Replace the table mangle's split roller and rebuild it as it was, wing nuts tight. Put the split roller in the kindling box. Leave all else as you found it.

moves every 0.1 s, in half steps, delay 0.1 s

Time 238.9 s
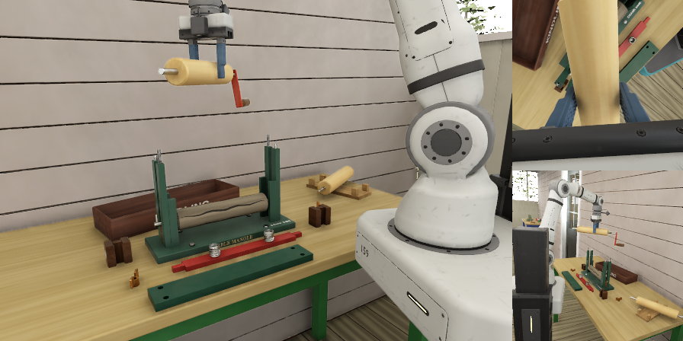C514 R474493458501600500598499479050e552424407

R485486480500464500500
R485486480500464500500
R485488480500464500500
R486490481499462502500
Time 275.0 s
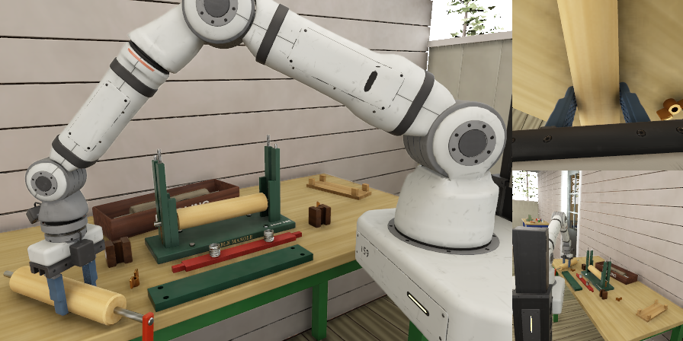C514 R420592391500600500542500591050e490471391

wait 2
R500484500
R502466501500498500500
R502436504500492500500
R507410507500488500500
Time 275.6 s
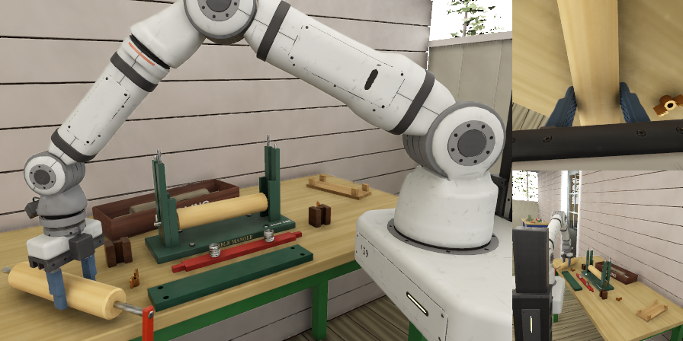C514 R421588392501600500541499591050e491469391

R511394515499484502500
R519390522501482503500
R524394529502482501500
R528396534500484500500
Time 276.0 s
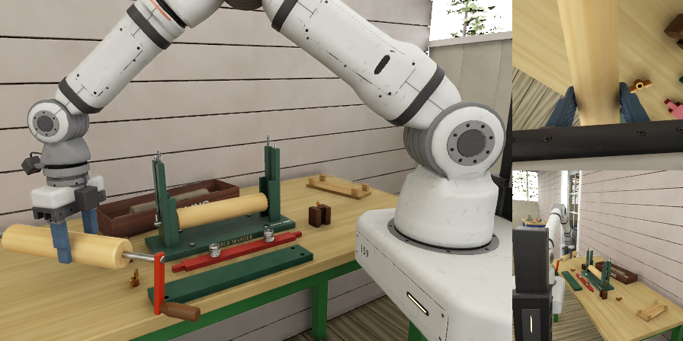C514 R424564396500600500528500596050e502453393

R532400539500484500500
R535402544500484500500
R539406546500482500500
R541410550500482500500
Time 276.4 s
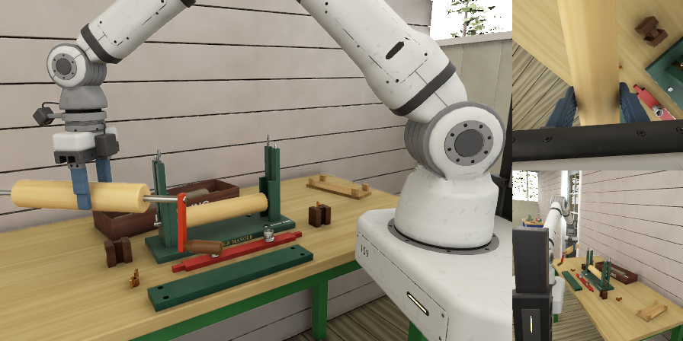C514 R431544405500600500515500599050e514442396

R543414554502484501500
R546416556502484501500
R549418560500482500500
R550422561500482500500
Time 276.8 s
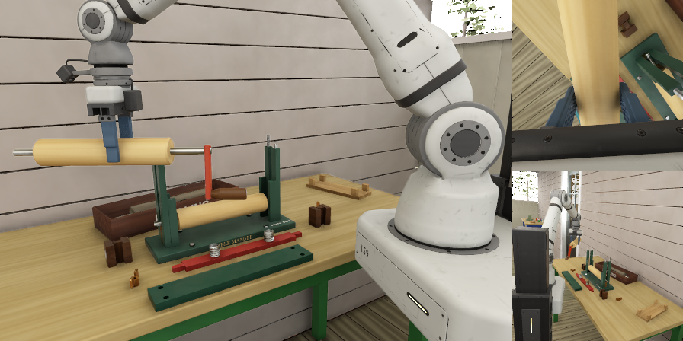C514 R441526417500600500502500600050e527433400

R552428565500484500500
R554430566502484501500
R556436570502484501500
R560440572500484500500
